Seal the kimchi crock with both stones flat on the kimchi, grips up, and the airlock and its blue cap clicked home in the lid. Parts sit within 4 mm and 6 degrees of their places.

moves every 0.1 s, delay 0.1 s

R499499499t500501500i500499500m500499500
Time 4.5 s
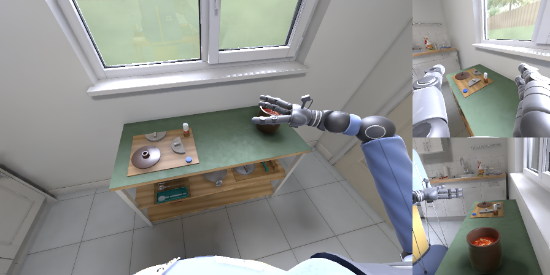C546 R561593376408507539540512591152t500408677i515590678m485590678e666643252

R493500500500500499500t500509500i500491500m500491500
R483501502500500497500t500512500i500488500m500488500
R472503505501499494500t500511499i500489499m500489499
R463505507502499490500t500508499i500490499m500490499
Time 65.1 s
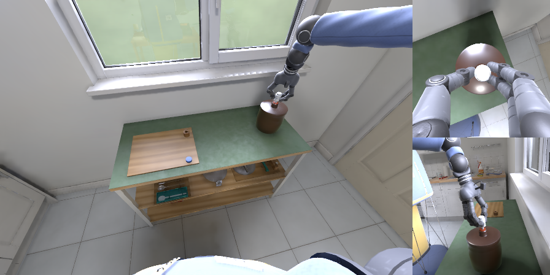C546 R607618440509595531597498477020t500478675i515521678m485520677e658510325

hold
hold
hold
hold
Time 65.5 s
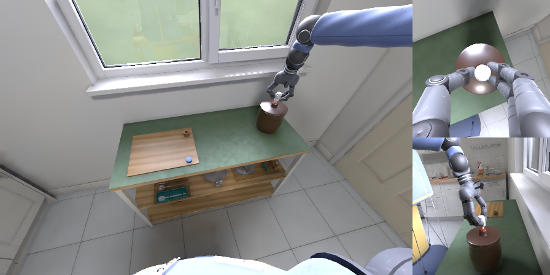C546 R607617439509595531597498477020t500478675i515521678m485520677e658510325

R499498499t500517493i500485495m500486495
R499500498t500504499i500496499m500497499
R499500498t500499500i500501500m500501500
Rt500498500i500502500m500502500
Rt500497500i500503500m500503500
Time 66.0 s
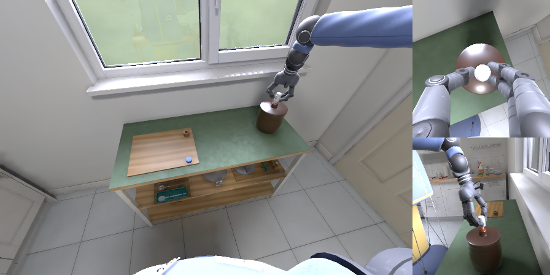C546 R607618439509595531597499477024t500476676i515523678m485522678e658510325

Rt500495500i500506500m500506500
Rt500494500i500506499m500507500
Rt500497501i500504500
Rm500502500
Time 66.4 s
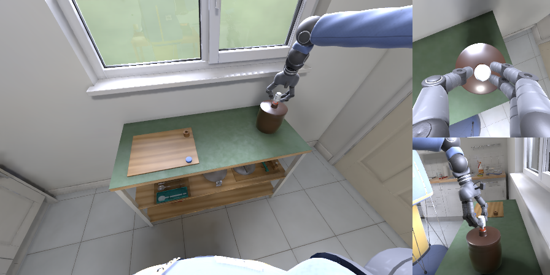C546 R607618439509595531597498477036t500470676i515529678m485528678e658510325

R500499499t500500501
hold
Rt500499500
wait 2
R499488499t500494500i500506500m500506501
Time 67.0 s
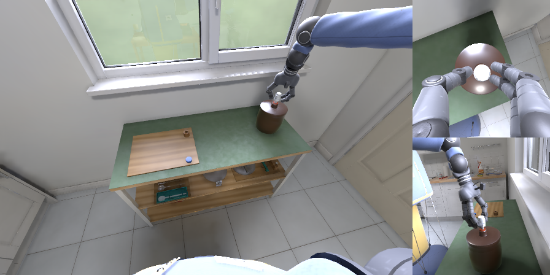C546 R607618439509595531597498477038t500469677i515530678m485529678e658510325

R498477498
R495468497500499500500m500505500
R490467494
R476475486499498500500e492486501
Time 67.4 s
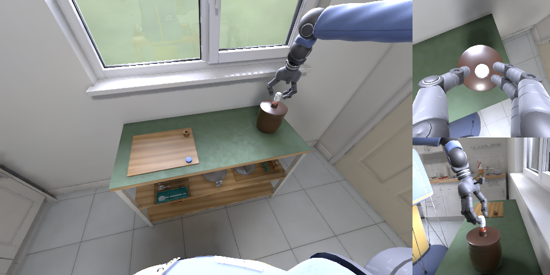C546 R606611439508595531598499478049t500464677i515535678m485534678e658507324

R461485478498497499500
R450496473498496499500
R446503470498495500500
R446509469498494501500
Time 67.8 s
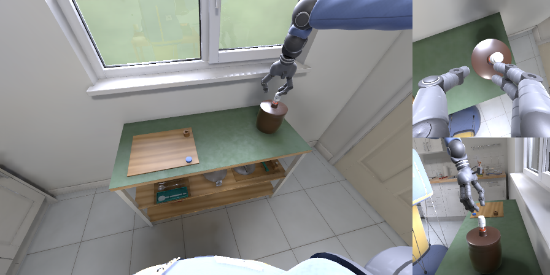C546 R592604431508595530598498482050t500463677i515536678m485535678e655502325

R446511469498493501500e487499512
R446514470499492501500e486500513
R445515469500492502500e486503514
R446517469500492502500e486506515
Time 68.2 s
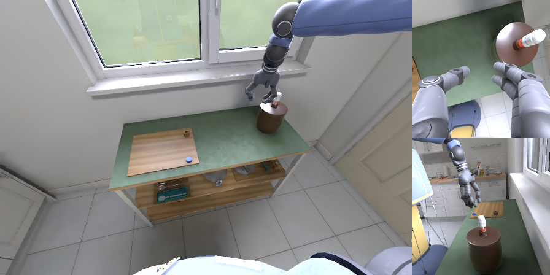C546 R570609419504596529600498492050t500463677i515536678m485535678e649500330

R447518470500491502500e484505516
R448519470499491501500e481507519
R448519471499491501500e477508521
R448521471498491501500e474509522
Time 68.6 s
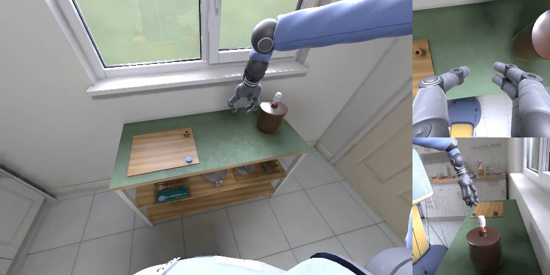C546 R547617406499596530600499504050t500463677i515536678m485535678e640501337

R448522471497491500500e469508524
R448522471495491499500e463509526
R448522472494491499500e458511527
R449524472493492499500e456512526
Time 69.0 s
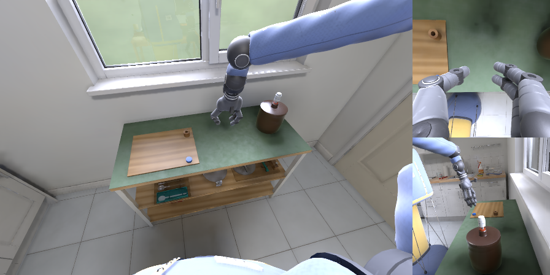C546 R526626394496597525599499517050t500463677i515536678m485535678e626503348

R450525472492493498500
R450527472491493497500
R450528474490493497500
R452530475491494498500e450522521
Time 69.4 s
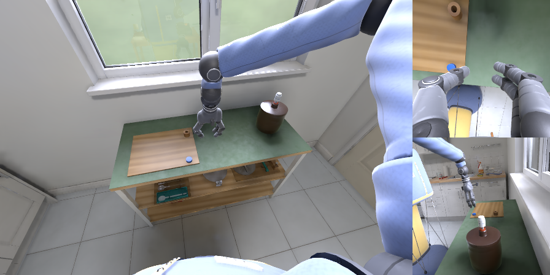C546 R505638382498599514596498528050t500463677i515536678m485535678e604508359

R454531475492495499500e452524518
R459532477494496499500
R467531481496496500500
R480525488
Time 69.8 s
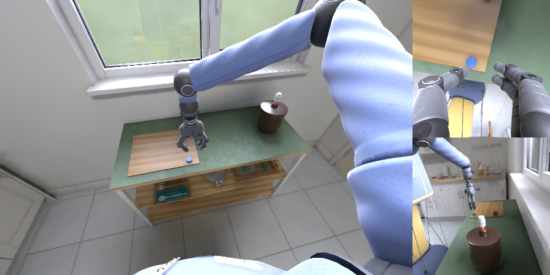C546 R486652372500600502594499535050t500463677i515536678m485535678e583518367

R490518494
R496509498500500500500
hold
hold
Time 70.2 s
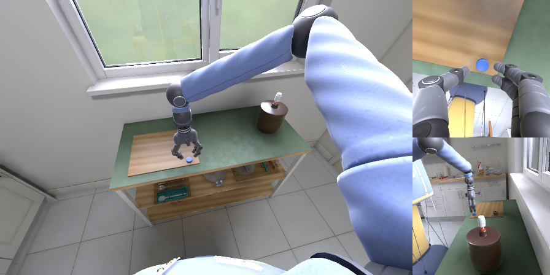C546 R480660369500600500593500537050t500463677i515536678m485535678e576525369

hold
hold
R500506499t500503499i500498500m500498500
R500514499t500513497i500491498m500491498
R500519499t500505499i500497499m500497499
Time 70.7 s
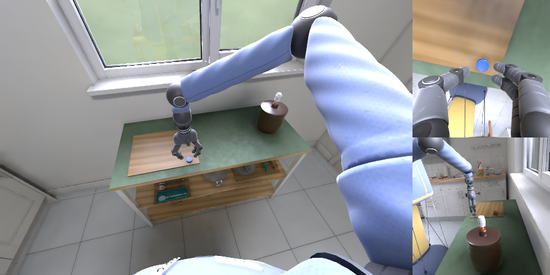C546 R480661369500600500593500537049t500464677i515535678m485535678e576525369

R499519500t500513497i500489498m500490498
R499515500t500495501i500502501m500503501
R499510499t500493502
hold
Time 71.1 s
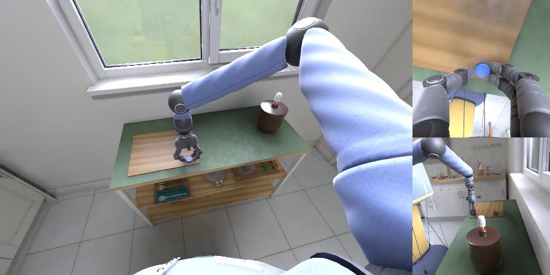C546 R480669369500600500593500537030t500474674i515527677m485527677e575531370

Ri500505501
Rt500494501m500503501
Ri500505501m500503501
Rt500493502m500504502
